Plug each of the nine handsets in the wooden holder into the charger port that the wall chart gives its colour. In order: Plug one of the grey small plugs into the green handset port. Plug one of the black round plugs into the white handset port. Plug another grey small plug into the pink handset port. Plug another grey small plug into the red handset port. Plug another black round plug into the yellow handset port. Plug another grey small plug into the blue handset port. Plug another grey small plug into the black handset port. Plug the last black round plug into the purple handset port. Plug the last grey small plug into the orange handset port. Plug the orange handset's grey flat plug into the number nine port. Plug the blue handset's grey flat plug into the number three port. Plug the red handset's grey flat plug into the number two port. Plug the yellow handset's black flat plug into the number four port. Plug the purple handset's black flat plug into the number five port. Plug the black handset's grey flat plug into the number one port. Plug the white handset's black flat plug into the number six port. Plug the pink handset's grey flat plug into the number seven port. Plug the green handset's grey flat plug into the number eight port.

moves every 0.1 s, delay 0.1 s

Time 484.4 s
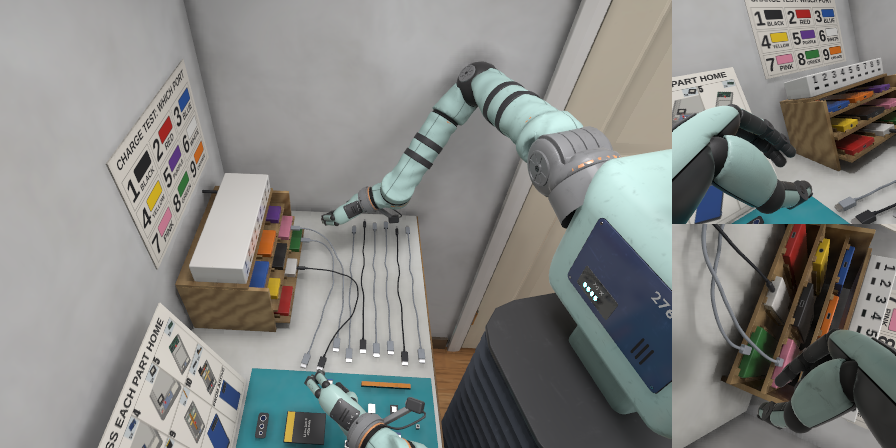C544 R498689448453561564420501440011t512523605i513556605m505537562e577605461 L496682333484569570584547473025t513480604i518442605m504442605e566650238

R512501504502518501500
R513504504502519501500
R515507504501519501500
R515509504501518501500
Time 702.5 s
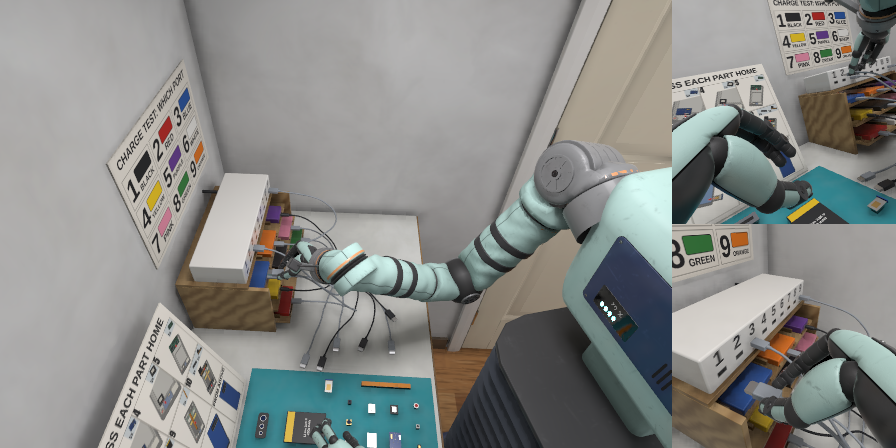C544 R471665386432573500501501600004t514527605i513551606m506537557e563670382 L499682312484569570584547473026t513480604i518442605m504442605e571646220

R489500520498504502500e492496510
R489504516497504501500
R490505512498503501500
R492505508498502501500
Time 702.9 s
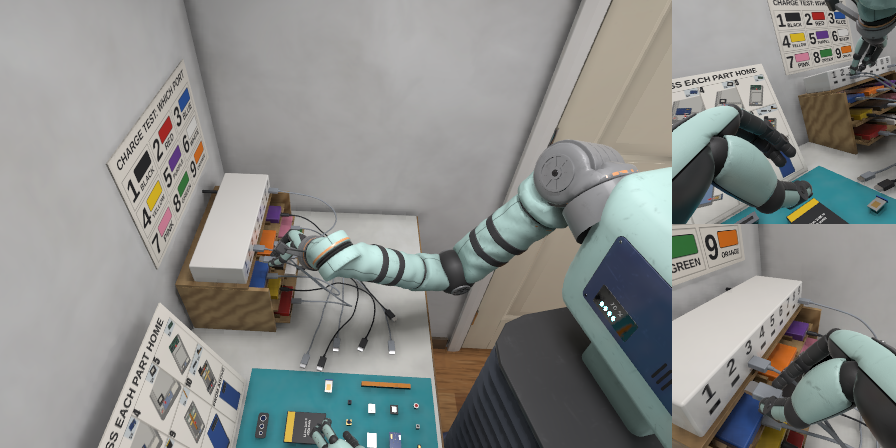C544 R466667394431572501506504600004t514527605i513551606m506537557e560668386 L499682312484569570584547473026t513480604i518442605m504442605e571646220

R495503505
R498501502499501501500
R500499501
hold
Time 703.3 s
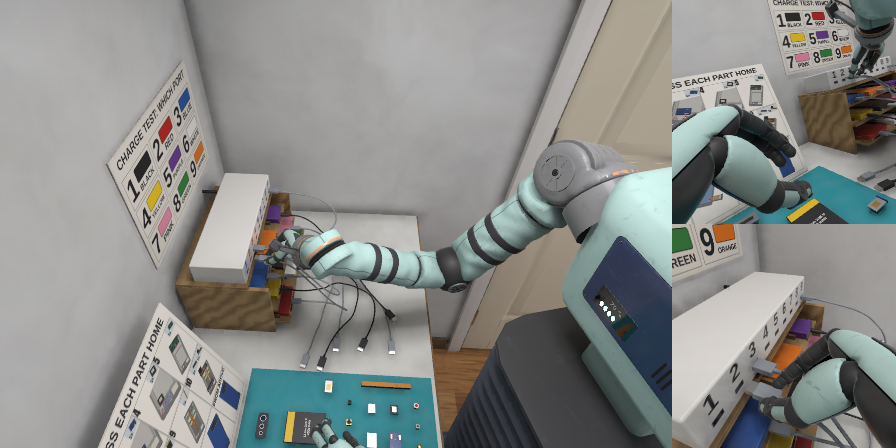C544 R464668395430571501507506600004t514527605i513551606m506537557e559668386 L499682312484569570584547473026t513480604i518442605m504442605e571646220

R501499500
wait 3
R501498500500500499500
R500498500501499498500
R498498499501499497500
